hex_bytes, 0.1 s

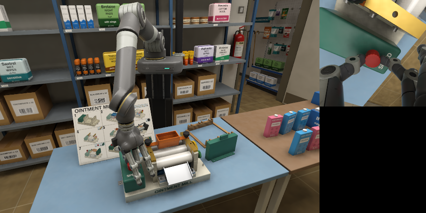R -135 525 561, 0 100 -1, 67 0 -74, 27, tips 0 -26 175, 30 99 175, 0 23 177, -30 97 176. Base. Camera 664, -1 43 90, 100 3 0

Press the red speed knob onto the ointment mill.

7FD7FD7F2800800800EC3800800800800800800800800800800800800800800800
